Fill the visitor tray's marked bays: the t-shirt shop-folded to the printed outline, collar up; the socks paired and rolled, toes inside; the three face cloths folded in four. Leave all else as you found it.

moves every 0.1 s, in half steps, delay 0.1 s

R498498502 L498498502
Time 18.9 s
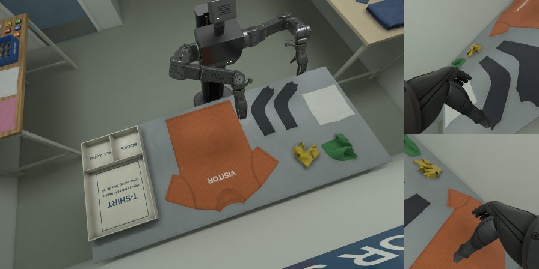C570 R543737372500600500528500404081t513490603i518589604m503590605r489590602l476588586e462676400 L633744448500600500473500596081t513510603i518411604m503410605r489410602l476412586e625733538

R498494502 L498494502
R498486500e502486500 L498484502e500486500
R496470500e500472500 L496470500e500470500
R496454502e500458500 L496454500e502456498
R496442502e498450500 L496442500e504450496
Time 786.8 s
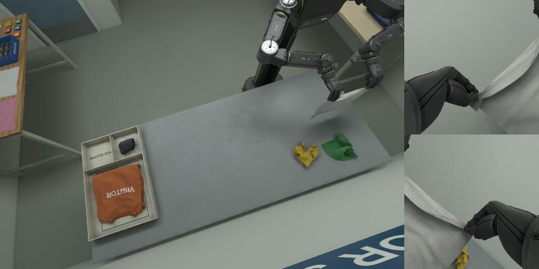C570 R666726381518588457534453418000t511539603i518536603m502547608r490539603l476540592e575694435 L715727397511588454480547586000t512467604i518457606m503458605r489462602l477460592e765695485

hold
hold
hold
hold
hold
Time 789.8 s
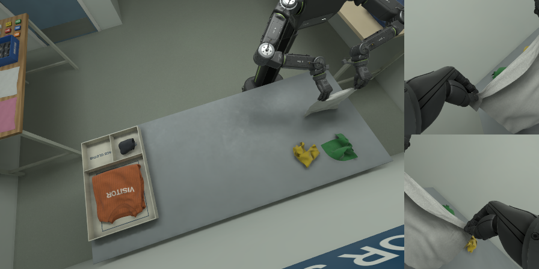C570 R662742391515592464536461415000t511539603i518536603m502547608r490539603l476540592e573700437 L712742407508592462479539590000t512467604i518457606m503458605r489462602l477460592e766701487

R490528537506500503500 L488528537508500501500
R488528537506500501500 L488528537508500501500
R488528537506500501500 L488528537508500501500
R488528537508500503500 L488528537508500501500i497526485
R488528539508500503500 L490528537508500501500
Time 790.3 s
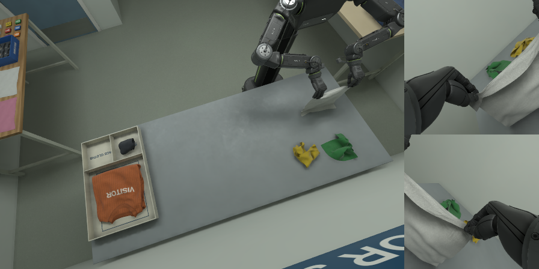C570 R660748399513594468537465414000t511539603i518536603m502547608r490539603l476540592e570702439 L709748415507594467479534592000t512467604i518457606m503458605r489462602l477460592e766705489

R488528537508500503500 L490528537508500503500e501508506
R490530537508500503500 L490528537508500503500
R489530535508500503500 L490528537508500501500
R489530535508500503500 L488530537508500501500
R489530535508500503500e498504502 L489532535508500501500
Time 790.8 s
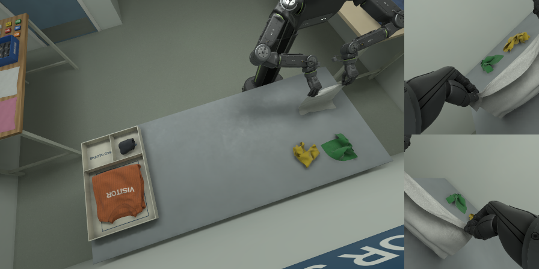C570 R657755407511596474537472412000t511539603i518536603m502547608r490539603l476540592e569705441 L707755423506596473478528594000t512466604i518457606m503458605r489462602l477460592e766707491

R489530535509500505500e498506502 L489532533508500503500
R489532533509500505500e496510504 L489534533510500503500
R489534533509500505500e497514506 L489534533510500503500
R491534533508500503500e498512504 L489534531510500501500
R491534531508500503500 L491534531510500501500
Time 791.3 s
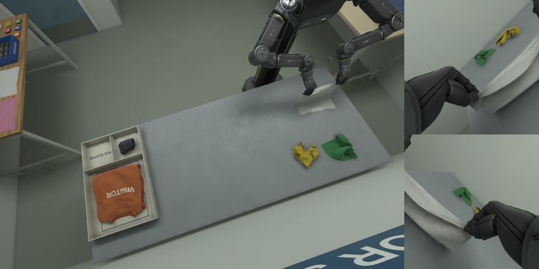C570 R655763414508598480538479410000t511540603i518536603m502547608r490539603l476540592e568707442 L704763430504598480478521595000t512466604i518457606m503458605r489462602l477460592e766711492

R493534527508500503500 L491534529508500501500
R492532525508500503500 L492530525508500503500
R494526521506500503500 L494526521
R496520517504500504500 L495520515504500502500
R497512510504500502500 Lm502513492
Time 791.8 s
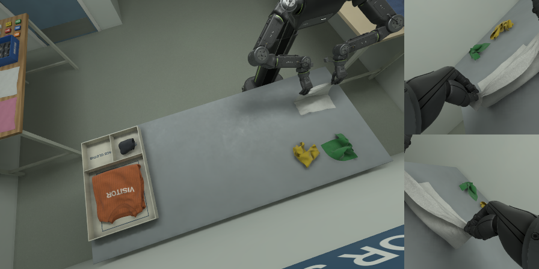C570 R653770419506599486538485409000t511540603i518536603m502547608r490539603l476540592e568710443 L702769435503599485477515596000t512466604i518457606m503458605r489462602l477460592e765715493

hold
L500500502
hold
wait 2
R502498496502500502500 L501498494504502500500e499488492
R505500487504502502500 L505500485506502501500e501484490
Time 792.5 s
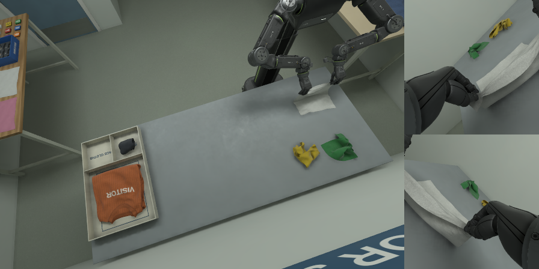C570 R653771420505599487539486409000t511540603i518536603m502547608r490539603l476540592e568710443 L702771436503599486478514596000t512466604i518457606m503458605r489462602l477460592e765716494

R506502477508502503500 L508502475510504503500
R507504471511504505500 L509504467512504503500
R509506467515504507500 L510506461516504502500
R511508465517504506500 L512508457517504504500
R510512463519504506500 L512512455518504504500
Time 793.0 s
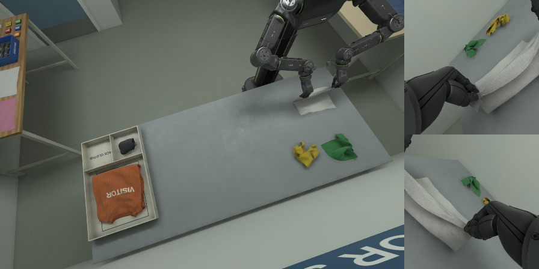C570 R654772415501600495537495407000t511540603i518536603m502547608r490539603l476540592e571709441 L704772429501600495480505598000t512466604i518457606m503458605r489462602l477460592e764712491

R511516465519504506500 L512516457518504504500
R509520465519504506500 L510520457518504504500
R507526467519504506500e534494483 L508524459518504504500
R507530469519504506500 L508530461520504504500
R507532471517504506500 L509534465520504502500
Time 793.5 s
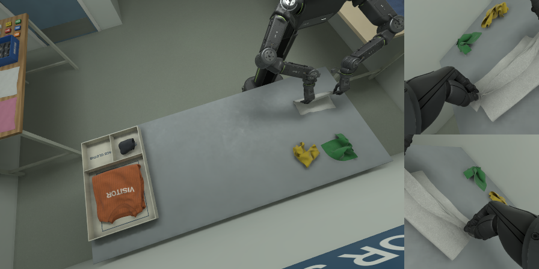C570 R656777407497599510534511407000t511540603i518536603m502547608r490539603l476540592e577708438 L706777420497599510483489598000t512466604i518457606m503457606r489462602l477460592e761711486

R505534473517504506500 L507536467518504502500e469500469
R504536476517504506500 L505536471518504502500
R504538480517502506500 L506536475516502502500
R504536483515502505500 L504534480514502503500
R503530490513502505500 L503530486512502503500t507459472
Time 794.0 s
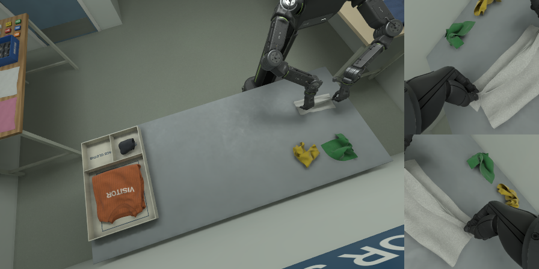C570 R657784402493597522531524408000t511540603i518536603m502547608r490539603l476540592e585709435 L708784414496597524486476596000t512466604i518456606m503457606r489462602l477460592e755711480

R501522492508502503500 L501524492510502501500
R500512498 L502514496
R500506500 L500506500
R498500502500500500500
hold
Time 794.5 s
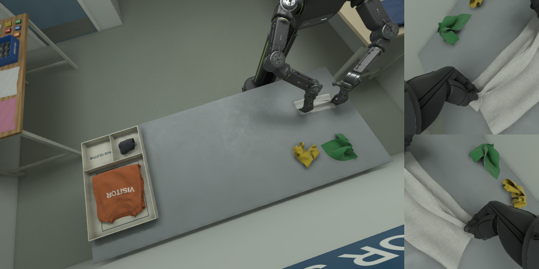C570 R658789400491595529529530409000t511540603i518536603m502547608r490539603l476540592e589711435 L708789412495595531487469594000t512465604i518456606m502457606r489462602l477460592e750713477

hold
R498500504498500500500 L500500504496500500500
R499502506494500499500 L499502506494500499500
R497504508492500497500 L497504508490500499500
R497506510488500497500 L497504510488500497500
R495506511487500495500 L497504512486500497500
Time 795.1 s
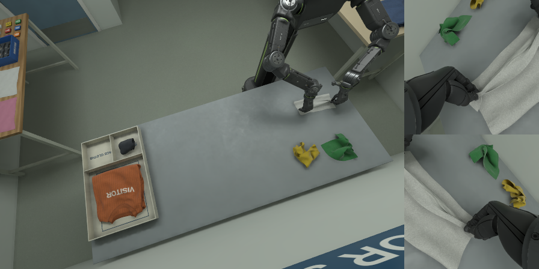C570 R658789400491596526530528409000t511540603i518536603m502547608r490539603l476540592e588712435 L708790412496596528487472595000t512465604i518456606m502457606r489462602l477460592e751714478

R497506510485500495500 L497504512486500499500
R497504510487500495500 L497504510488500499500
R497502510490500497500 L497504508490500499500
hold
hold
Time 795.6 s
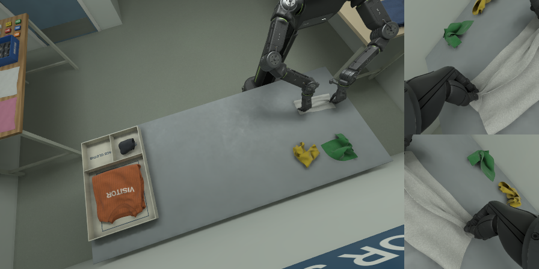C570 R657791402494598518530519407000t511540603i518536603m502547608r490539603l476540592e585714437 L707791413497598519487481597000t512465604i518456606m502457606r489462602l477460592e753715481

hold
hold
hold
Rt507531478i497485490m502484491r499503500l499503501 Lt506464477i497522489m502510494r500496501l499497501
Rt503508494i500503500m501502497r499513502l496514503 Lt502488493i499501498m501493499r499485503l496486503
Rt501476502i501528503m501521499r498529502l500525502 Lt500519501i500476501m500475500r499469502l497472502
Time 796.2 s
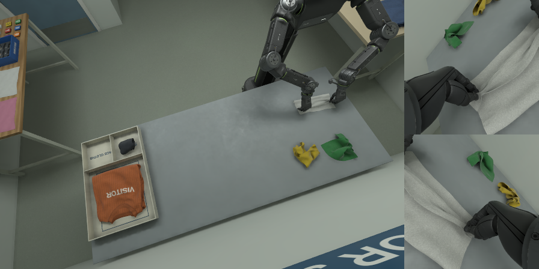C570 R657791402495599516530517406000t511540603i518537603m502547608r489540603l476542592e584714437 L707791414497598517487483598000t513465604i518456606m505457606r489460602l476459592e754716481

R500500502t501463503i501534503m501523499r499531500l501532498 Lt500532500i500467499m499472500r498468500l501468498
Rt503459502i500531501m501520498r501521498l503523497 Lt500537501i499470498m498477500r501478498
Rt501477500i499518499m500514498r502509498 Lt500522500i499486498m499487499r502489498
R500498502t500492499m500507499r501506499l501506498 Lt500507499r502495499l502495499
Li500501500
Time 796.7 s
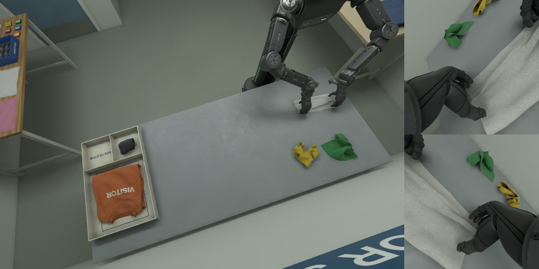C570 R657791402495599516530517406056t513503605i519572606m503572606r489571603l476575592e585714437 L707791414497598517487483598059t513497604i518424605m503427605r489427603l476425592e754716481

Rm500501500 Lt500499500
hold
hold
R501492494498500500500 L502492496498500500500
R505484485496500498500 L505484485496500500500
R508472477494500499500e507484491 L508474477494500499500
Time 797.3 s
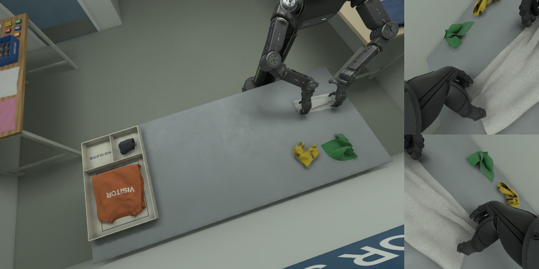C570 R657790401495599516530517406060t512503605i518575606m503576605r489575603l477577591e585714437 L707790413497599517487483598060t513497604i518424605m503424605r490424602l477425592e754716481

R507464473492500497500e507480489 L512464475492500499500
R501456470490498497500 L520454476490498499500
R493448467489498495500 L526448481488496499500e520472504
R481442474487496495500 L531442491486496497500
R474440480487496495500 L532442503486496497500
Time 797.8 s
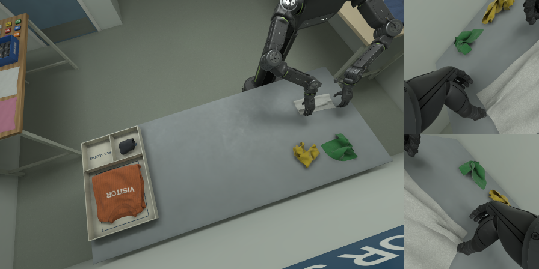C570 R657782394497600509532510406060t512503605i518575606m503576605r489575603l477577591e584710436 L711782408498600510485490598060t513497604i518424605m503424605r490424602l477425592e756712481

R469442491485496495500 L531440511486496497500
R467442495485496495500 L530444517486496497500
R466446499487496495500 L528448521488496497500
R468452501490496497500 L525452526490496499500
R472460503492498497500 L521460526490498499500
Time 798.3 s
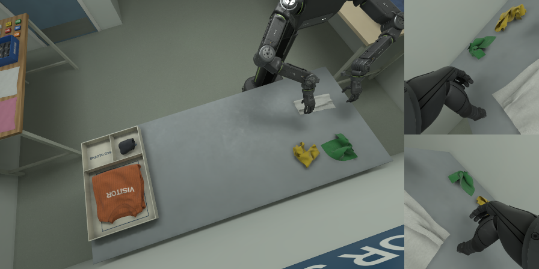C570 R651769392501600499535499406060t512503605i518575606m503576605r489575603l477577591e574704438 L718770410500600499482501598060t513497604i518424605m503424605r490424602l477425592e764707487

R476468504492498499500 L516468523492498499500
L510482515
R492490503
L502498504
hold
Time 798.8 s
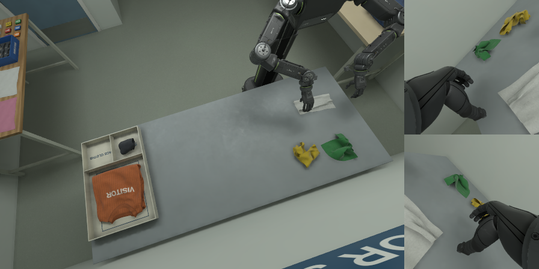C570 R647764392501600495536494407060t512503605i518575606m503576605r489575603l477577591e568702440 L721765413500600494481506598060t513497604i518424605m503424605r490424602l477425592e768705492

R500500502
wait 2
R505506508t500505500i500496500m500495500r500495500l500494501 L492506505t500494500i500507500m500506500r500505500l500505500
R509512511t500511500i500490500m500489500r500490500l500489501 L483512508t500489500i500512500m500511500r500510500l500511500e491504489
R516522517500498500500t500512500i500489500m500488500r500489500l500489500e514508495 L473522511500498500500t500488500i500513500m500512500r500511500l500510500
R518530520t500511500i500489500m500488500r500488500l500493499 L467530511t500489500i500511500m500512500r500512500
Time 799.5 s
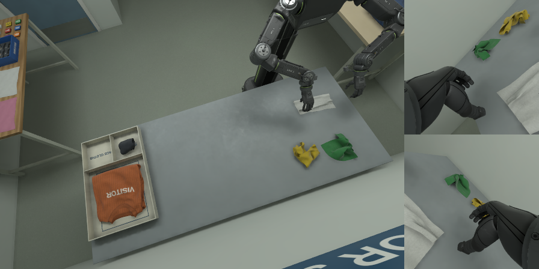C570 R648766393501600495536495407052t513507605i518571606m503571606r489571603l477571593e569702440 L720766413500600495481505598050t513493605i518430605m503429605r490429602l478430593e768705491

R520538524502498500500t500509500i500495500m500495500r500495500l500495499 L463538512502498500500t500497500i500505500m500505500r500505500l499500499
R522544524502498500500t500503500i500494500m500495500r500495500 L463544512502498500500t500497500i500503500m500504500r500505500l499503500
R522548522502496500500t500503500l500497500 L463548510502496500500t500497500
R520550520t500503499i500496499m500498499 L467550509t500492499i500504500m500502500l500503500
R518552518t501513497i499492498m500496499 L471552507t500499500i500501500m500501500
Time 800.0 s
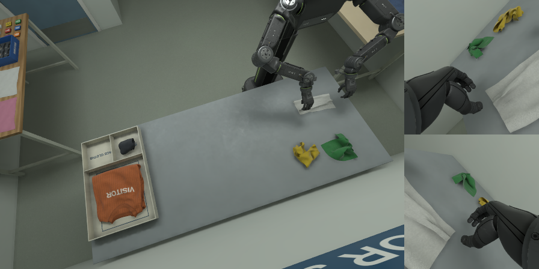C570 R652774397501600496537496407029t513518605i518559606m503559606r489560603l477561592e573707439 L712774415501600496479504598030t513483605i517441605m503440605r490440603l476438592e763710488

R518552516500498500500t500502500i500498500m500499500 L474552505500498502500t500493499i500503500m500502500
R515552513t501506499i500497500m500498500 L480550504t500501500i500498500m500500501
R511548509t499495502i500504501m500501501e524522500 L482548502t500501500m500499500e477522490
R507542507t500496501m500501500 L488540501i500498500m500499500
R505530506 L492532501
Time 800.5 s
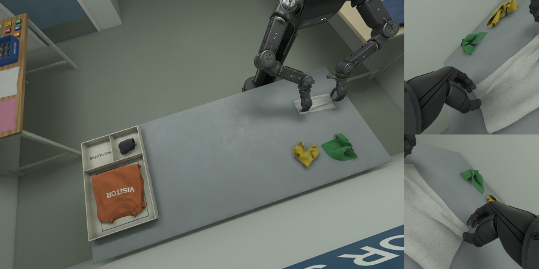C570 R656786400501600496539496408018t513525604i518555605m503557605r489559603l477560592e577714440 L707786416500600496478503597025t513479604i517442605m503441606r490441602l477439592e757718486

R504518504t500498500 L496520502
hold
hold
hold
R498504504 L500504502498500498500
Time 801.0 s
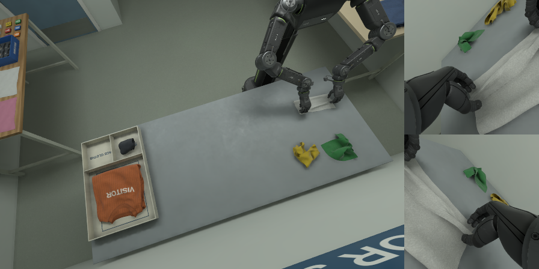C570 R657790400501600496539496408025t513521605i517558605m503558605r489559603l477560592e579716440 L706790416500600496478504597027t513480604i517441605m503441605r490441602l477439592e755719486

R498512504498500498500 L500510502496500498500
R498516504496500498500 L498516504496500498500
R500516504494500499500 L498518504496500498500
R500512504
hold
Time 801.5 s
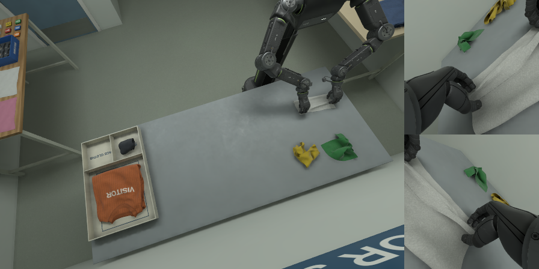C570 R656793400502600494539494408025t513521605i517558605m503558605r489559603l477560592e579717441 L705793416501600494478506597027t513480604i517441605m503441605r490441602l477439592e755721486

L500500502498500500500
hold
hold
R500498500t500503500i500497500m500498500r500496500l500497500 L502498500t500498500i500502500m500503500r500504500l500503500
R500498496t500505500i500494500m500495500r500494500l500495500 L502498498t500496500i500505500m500505500r500506500l500505500
R501498494t500505500r500494500 L504498496m500505500r500506500l500505500
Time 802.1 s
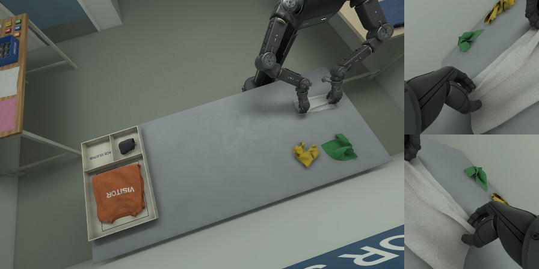C570 R656794400502600493539493408024t513521605i517558605m503558605r489558603l477560592e580718441 L705793416501600493478507597026t513480604i517441605m503441605r490441603l477439592e754722487

Rt500505500i500494500m500495500r500494499l500494500 L501500494t500496500i500505500m500505500r500506500l500505500
R504498496t500504500i500494500m500495500r500494499l500494500 L503500494t500497500i500505500m500505500r500506500l500505500
R502498496t500504500i500494500m500495500r500494500l500494500 L501498494t500497500i500505500m500505500r500506500l500506500
R501498494t500505500i500494500m500495500r500495500l500494500 L502498496t500497500i500505500m500505500r500506500l500506500
R502498496t500505500i500494500m500495500r500495500l500494500 L502498496t500496500i500505500m500505500r500506499l500506500
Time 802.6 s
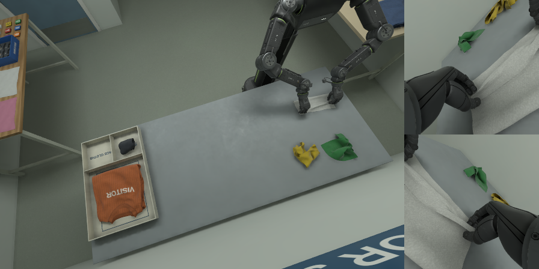C570 R657793399502600493539493408010t513527605i517549606m503551605r489550602l477552592e580718441 L706793414501600493478507597014t513475604i517448605m503448605r490450603l477447592e754722486

R502498498t500505500i500494499m500495500r500494500l500494500 Lt500496500i500505500m500506500r500506499l500506500
Rt500505500i500493498m500495500l500494500 Lt500496500i500505500m500506500r500506500l501506500
Rt500507500i500494498m500495500r501494500l501494500 Lt500496500i500506500m500506500r500505500l501506500
Rt500508499m500494499 Lt500496500i500506499m500506499r500504500l501505500
Rt500505498i500497499m500495499 Lt500495500i500506498m500505499
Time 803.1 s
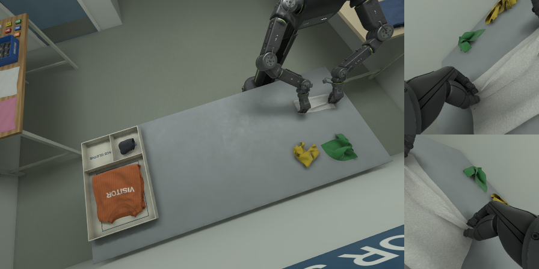C570 R657793398502600493539493408000t513531606i518543606m503544606r489541602l476542592e581718441 L706793413501600493478507597000t513469604i518456606m503457606r489460602l477457592e754722486

Rt502523491i498489496m501493497
Rt505538480i497481491m501490494 Lt500494500
Rt507547468i497474485m502487491 Lt502480492i499510496m501506497
Rt507545469m502488492 Lt505464480i497519491m502511494
Rt508543470m502490494 Lt507456469i496525486m502515491
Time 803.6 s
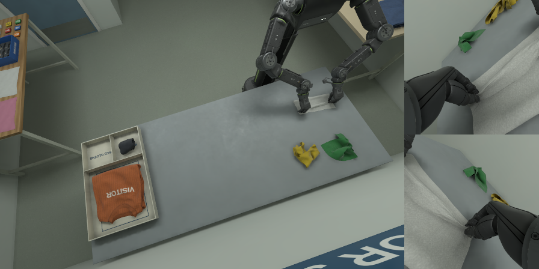C570 R657793398502600493539493408000t512535605i518543606m502540605r490538602l477540592e581718441 L706793414501600493478507597000t512469606i518458605m503460606r490462602l477460592e754722486

Rm502490494 Lt508457470i495525485
hold
hold
Rm501489493
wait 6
R500494500502500500500 L500492500504500502500
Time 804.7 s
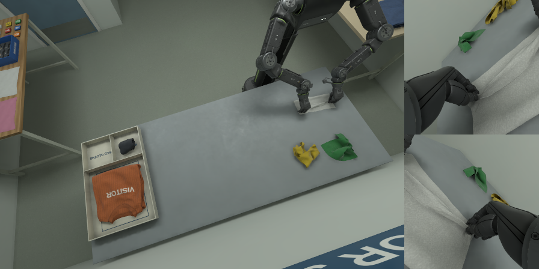C570 R657793398502600493539493408000t513539604i519545606m503540604r490538602l477540592e581718441 L706793414501600493478507597000t512466605i518459605m503460606r490462602l477460592e754722486

R500488500506500501500 L500486500508500501500
R500480500513500505500 L502480498512500503500
R500476500517502506500 L502476496516500502500
R502474498519502508500 L503474494518500504500
R502474498521502508500 L503474492523500506500
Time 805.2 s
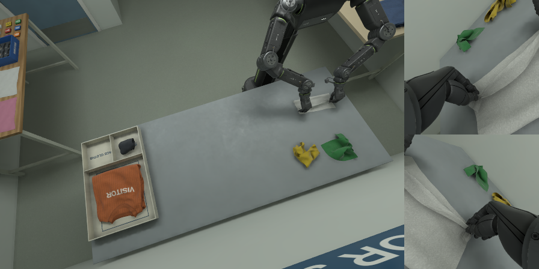C570 R657790398500600501538501408000t513539604i519545606m503540604r490538602l477540592e581715439 L706790413499600501478499597000t512465604i518459605m503460606r490462602l477460592e754719484

R502476496523502510500 L503478492525502506500
R502480496525502510500e526470479 L503480490527502505500e487470471
R503484494527502511500 L505484487529504505500
R503486494527502511500i496471484 L507486485529504505500
R503488494525502510500 L505488485527504505500
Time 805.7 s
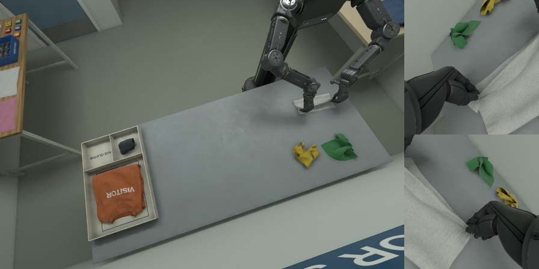C570 R657786397492598519536521409000t513540604i519546607m503540605r490538602l477540592e585709435 L707786411495598521480479596000t512465604i518459605m503460606r490462602l477460592e753713479

R503490494521502508500 L505490487523502506500
R502492496519500506500 L505492489518502504500
R502496496515500507500 L505496491514502503500
hold
hold
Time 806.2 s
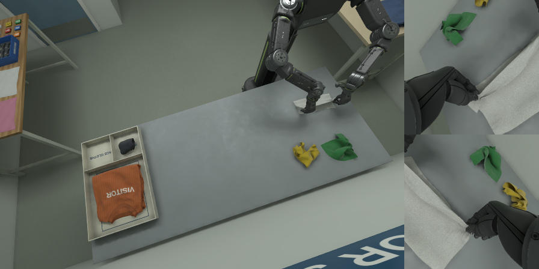C570 R658785396487593534534536413000t513540604i519546607m503540605r490538602l477540592e591707433 L708785408493593536482463591000t511465604i518459605m503460606r490462602l477460592e748711475

L500498502
L500498502500500500500
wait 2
R498498502502502502500 L500498502502500500500
L502498504504502500500
R498498500504502502500 L502498504506502501500
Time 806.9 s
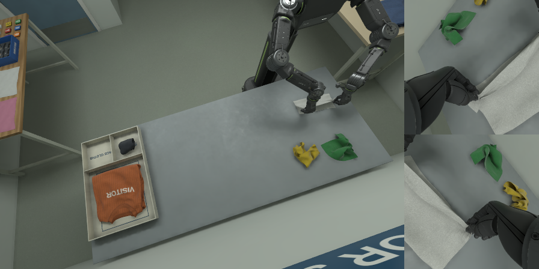C570 R658785396486593535533538413000t513540604i519546607m503540605r490538602l477540592e592707433 L708785408493593537483462591000t511465604i519459605m503460606r490462602l477460592e747711474

R496498500506502501500 L504498502506502501500
R494498499508502503500 L504500502508502501500
R494500499508502503500 L506500501508504501500
R494500499508502503500 L506500503508504501500
R494500501508504503500 L508500503508504501500
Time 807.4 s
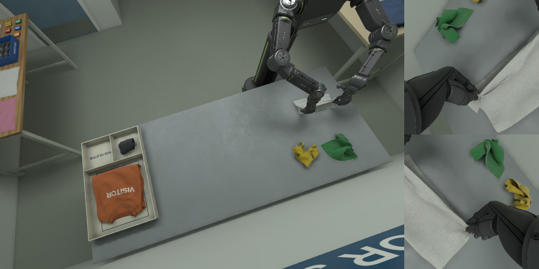C570 R657785396486590540531543415000t513540604i519546607m503540605r490538602l477540592e594707433 L709784408492590542485457589000t511465604i519459605m503460606r490462602l477460592e746711473

R492500501506504503500
R492500501504502504500 L506500503506502499500
L506498503
hold
hold
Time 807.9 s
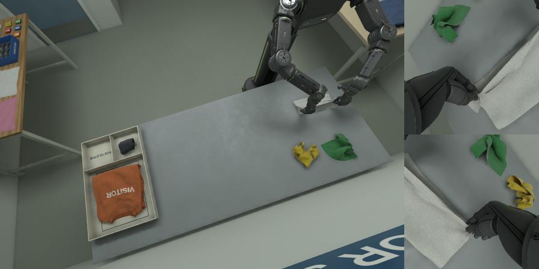C570 R657785396485589544529546416000t513540604i519546607m503540605r490538602l477540592e595708432 L709784408492588546487453587000t511465604i519459605m503460607r490462602l477460592e744711472

hold
R496488502494500499500 L505490506494500499500
R497478506488500497500 L503478510488500497500
R497462512479500494500 L499464514480500496500
R498452516473500493500 L496452517473500495500
R498440518469500489500e452470503 L494440521467500495500e551470525
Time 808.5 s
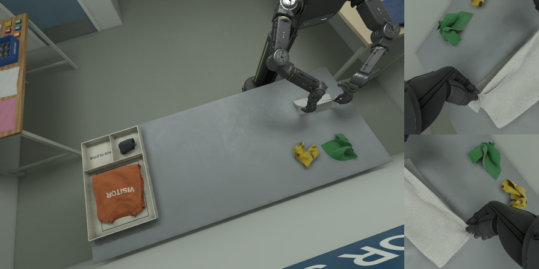C570 R657782396486591538530541414000t513540604i519546607m503540605r490538602l477540592e592706432 L709782409493591541486459590000t511465604i519459605m503460607r490462602l477460592e748710474

R498434518467498487500 L494432523463498494500
R496428518465498487500 L494428525461498494500
R494426521462496486500 L493424527459496494500
R494424521462496486500 L493424527459496494500
R494424521462496486500 L493424529461496494500
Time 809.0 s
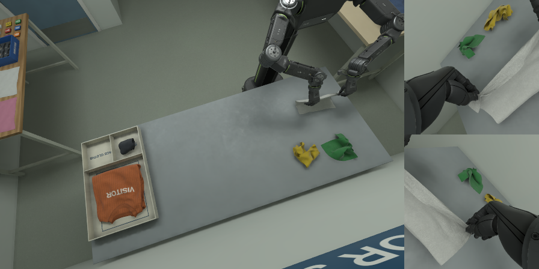C570 R657768399495599514533515407000t513540604i519546607m503540605r490538602l477540592e580700434 L707768412498599515483485597000t511465604i519459605m503460606r490462602l477460592e759704480

R492424521465496487500 L493424531463496494500
R492426523467494487500e459482516 L493424531463496494500e526482522
R492426525467494487500e461480516 L493424533465498493500
R491426527469494487500 L491424535465498493500
R491426529469494487500 L490426537467498495500e515468509
